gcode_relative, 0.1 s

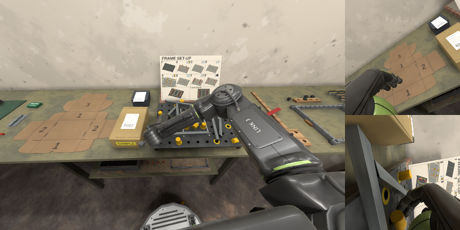R 527 -75 878, 27 -64 -72, 96 22 17, 30, tips 15 24 124, 24 70 125, 6 70 125, -10 40 66, -21 39 59. L 303 432 1178, 0 0 -100, -100 0 0, 96, tips 15 12 123, 21 -106 124, 4 -106 125, -13 -107 122, -28 -104 102. Base. Head -10 45. Camera 102 -11 1391, 70 -13 -71, -18 -98 0

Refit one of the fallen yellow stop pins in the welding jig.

T1 G91 G1 X0.3 Y1.0 Z0.0 A0.0 B0.0 C0.5 S30.7
